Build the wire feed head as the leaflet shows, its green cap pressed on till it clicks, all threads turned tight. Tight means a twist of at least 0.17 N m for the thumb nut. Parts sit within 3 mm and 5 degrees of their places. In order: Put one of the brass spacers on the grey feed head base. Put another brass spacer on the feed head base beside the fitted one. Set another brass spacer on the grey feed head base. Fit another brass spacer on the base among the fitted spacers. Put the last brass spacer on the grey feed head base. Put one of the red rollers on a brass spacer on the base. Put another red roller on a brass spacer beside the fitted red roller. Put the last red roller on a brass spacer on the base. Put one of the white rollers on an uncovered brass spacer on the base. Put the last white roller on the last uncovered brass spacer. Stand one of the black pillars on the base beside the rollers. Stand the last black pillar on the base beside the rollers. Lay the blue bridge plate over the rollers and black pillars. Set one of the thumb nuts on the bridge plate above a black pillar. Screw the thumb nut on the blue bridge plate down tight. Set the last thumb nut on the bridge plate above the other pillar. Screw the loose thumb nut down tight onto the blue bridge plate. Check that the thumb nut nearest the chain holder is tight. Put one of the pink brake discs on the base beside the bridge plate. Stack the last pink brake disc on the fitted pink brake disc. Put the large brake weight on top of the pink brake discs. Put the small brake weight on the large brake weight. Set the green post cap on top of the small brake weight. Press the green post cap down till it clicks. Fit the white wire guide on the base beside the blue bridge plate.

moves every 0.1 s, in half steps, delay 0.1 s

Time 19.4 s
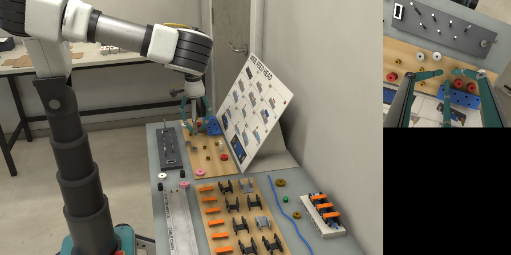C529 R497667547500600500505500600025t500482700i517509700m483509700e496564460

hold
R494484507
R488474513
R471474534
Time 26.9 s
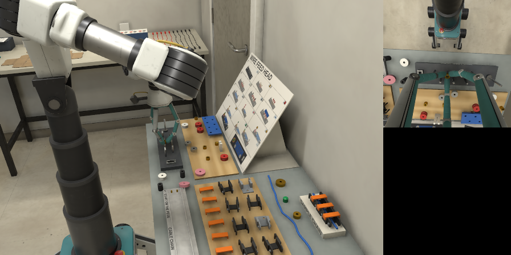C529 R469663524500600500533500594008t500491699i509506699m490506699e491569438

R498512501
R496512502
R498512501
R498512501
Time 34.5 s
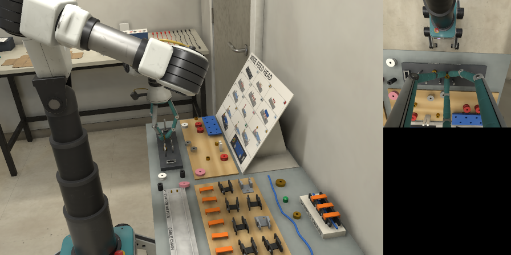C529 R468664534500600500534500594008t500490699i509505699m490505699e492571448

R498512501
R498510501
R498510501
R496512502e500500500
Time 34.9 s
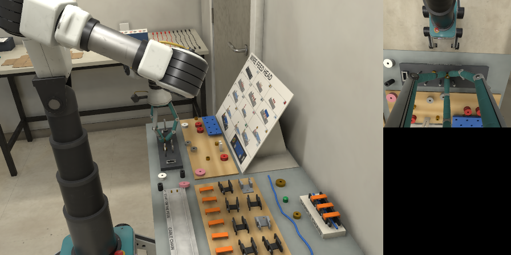C529 R468667534500600500534500594008t500490699i509506699m490505699e492573448

R496512502
R498512501
R498512501
R498512501
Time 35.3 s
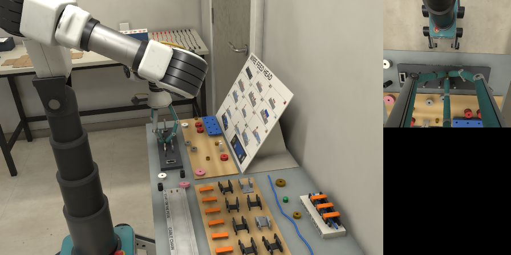C529 R468669534500600500534500594008t500490699i509506699m490505699e492573449

hold
R498504501
hold
Ri488493495m514493494
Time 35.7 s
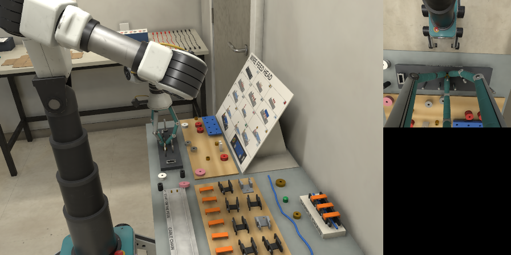C529 R468671534500600500534500594008t500490699i509506699m490505699e491574449

hold
hold
Rt500504499i493497498m507496498
R497498503500502500500t500501500i500501500m500499500
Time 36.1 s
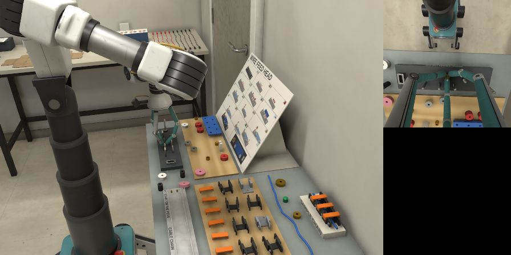C529 R468671534500600500534500594008t500490699i509505699m490506699e491574449

Rt500499500i501501500m499500500
Rt500498500i501501500m499501500
R498496501t500498500i502501500m498501500
R498490501t500497500i502501500m498501500
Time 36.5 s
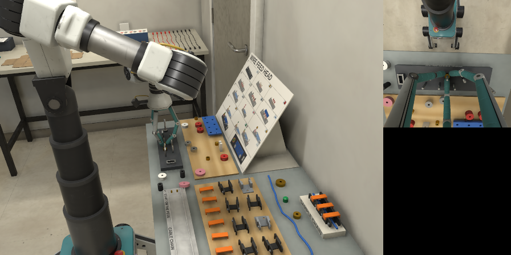C529 R468670534500600500534500594012t500488699i510506699m488506699e491574449

R498474501t500495500i505503500m495503500
R502456499500498500500t500495500m497502500
R516446491500494500500t500496500
R537446479500488500500i502500500
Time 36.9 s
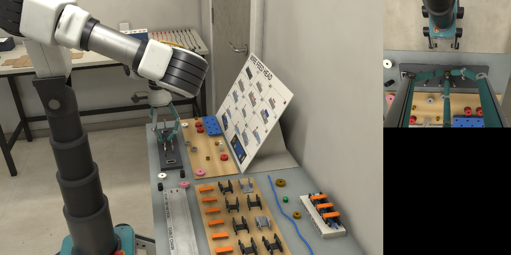C529 R468666534500600500534500594023t500483699i515509699m484509699e492572448

R565462463500484500500i501500500
R585476450500482500500
R599490440498482501500e501448435
R602494439498480501500e498450438
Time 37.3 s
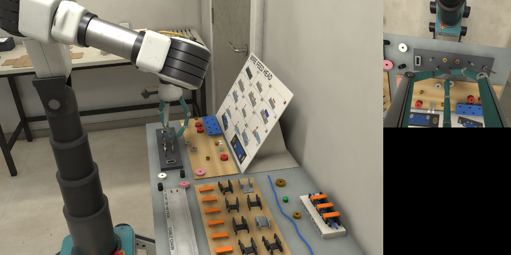C529 R482659525499600500523500597024t500481699i516509699m484509699e494562438

R602498439499480498500e494458444
R600502439499480498500e492464449
R590516446500482500500
R577530456500484500500
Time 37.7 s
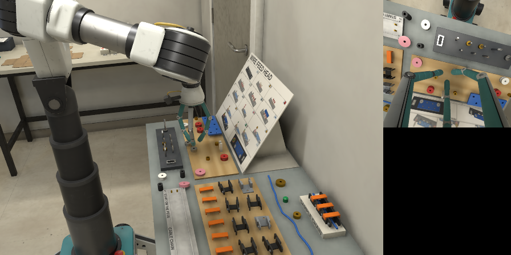C529 R500660514499600500511500599024t500481699i516509699m484509699e493555429

R549544471500488500500
R523546486
R505532496
hold
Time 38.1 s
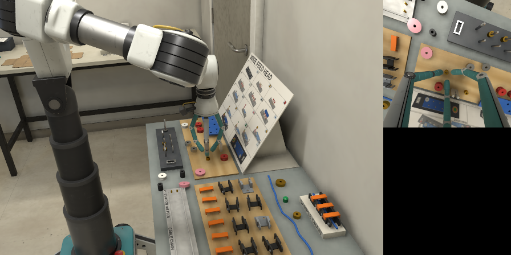C529 R507667510499600500506500600024t500481699i516509699m484509699e492557428

R497502503499500498500
hold
hold
R498504501
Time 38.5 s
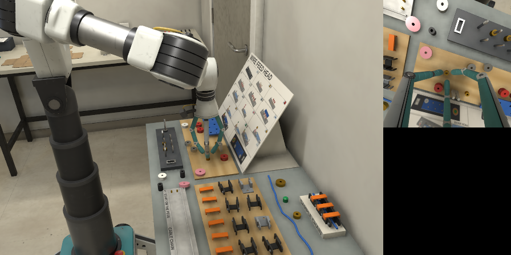C529 R507668510500600500506500600024t500481699i516509699m484509699e492558428

R498510501
R498518501
R498520501
R498518501
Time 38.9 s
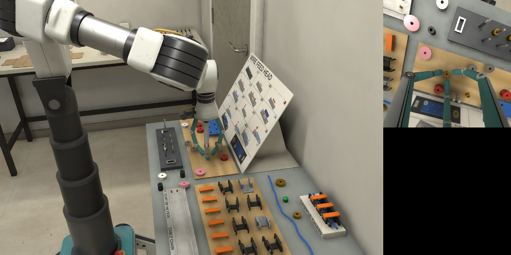C529 R507671510499600500506500600024t500481699i516509699m484509699e491559429

R498512501
hold
hold
hold
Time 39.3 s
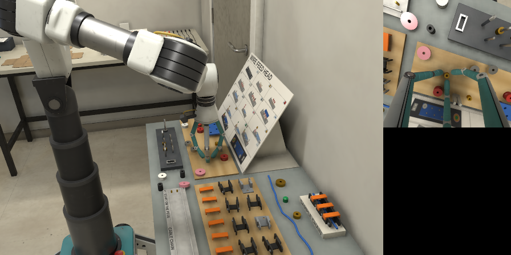C529 R507673510500600500506500600024t500481699i516509699m484509699e491561429

Rt500502500i498499500m502499500
Rt500504500i496498500m504498500
hold
Rt500504500i496498500m504498500
Rt500504500i496498500m504498500
Rt500504500i496498500m504498500
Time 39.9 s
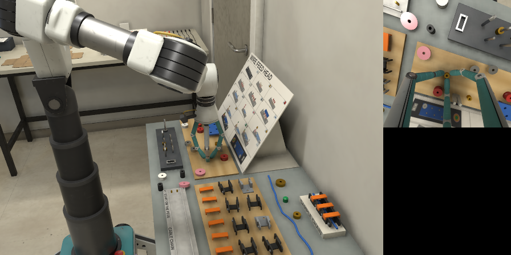C529 R507673510500600500506500600016t500486699i512507699m488507699e491561429

Rt500504500i496498500m504498500
Rt500501500i497498499m503499499
Rt500505498i492495497m508496497
Rt500509496i487492494m513492494
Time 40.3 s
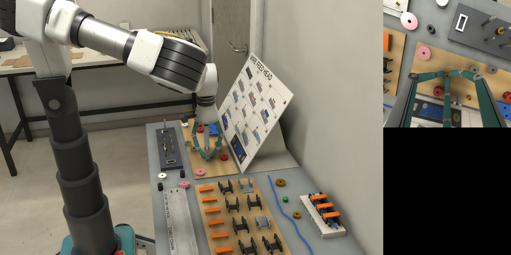C529 R507673510500600500506500600011t500488700i510506700m490506700e491561429

R497496503t500510496i487492494m513492494
R493480505500494500500
R486460512500488500500
R467448531500476500500i488493495
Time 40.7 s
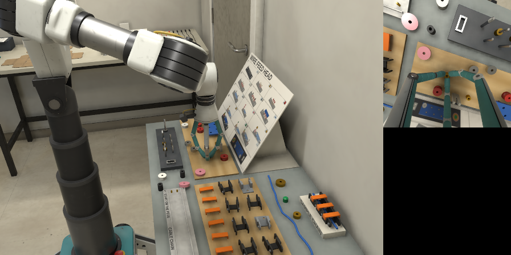C529 R506671510499600500504500600008t500489699i509505699m491506699e491561429

R445450551499466498500e516478528
R426462567500460500500e519486546
R417474573500458500500e519492557
R414482576500458500500
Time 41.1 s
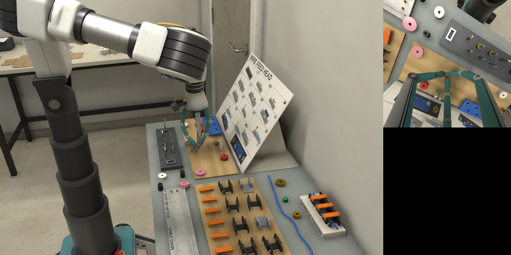C529 R497664519500600500484500599008t500489699i509506699m492506699e494557433

R414484576500458500500i488492495m511491495
R413486577500458500500
R417488573500458500500
R428492562500466500500
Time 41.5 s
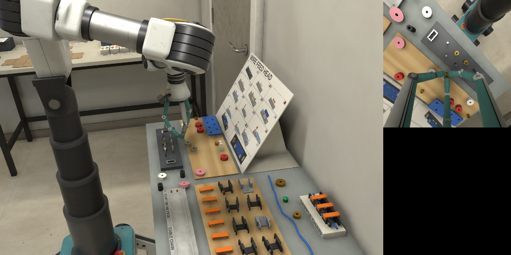C529 R482661532500600500459500591008t500489699i509506699m491505699e497558446

R445498546500474500500
R468504526
R486506512
R497506503
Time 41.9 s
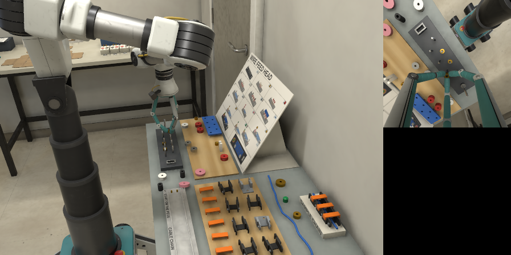C529 R473661540500600500446500584008t500489699i509506699m491505699e497559456

R498504501
R498504501
Ri489491495
hold
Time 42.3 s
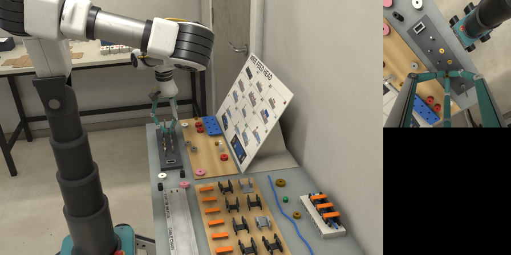C529 R473662540500600500446500584008t500489699i509506699m491505699e497560457

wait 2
R498498501
hold
R498504501
R498508501
R498512501
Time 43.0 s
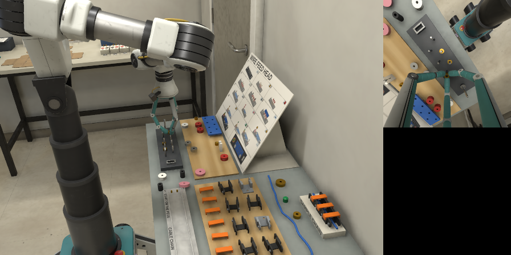C529 R474663540500600500447500584008t500489699i509505699m491505699e497560457

R498510501
R498512501i488493495m510491495
R498512501
R498512501
